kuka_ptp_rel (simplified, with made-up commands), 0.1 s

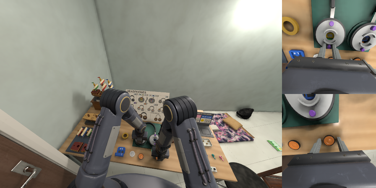R joints -36 60 -21 127 -10 3 35, 314 -85 17, 0 0 -100, -1 -100 0, 54. L joints -29 56 -14 111 -19 22 39, 399 61 46, 0 -1 -100, 0 -100 1, 21. Torso joints 583. Base. Camera 58 11 809, 77 9 -63, 12 -99 0

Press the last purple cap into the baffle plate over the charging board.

R: GRIP(35.6)
L: GRIP(22.9)
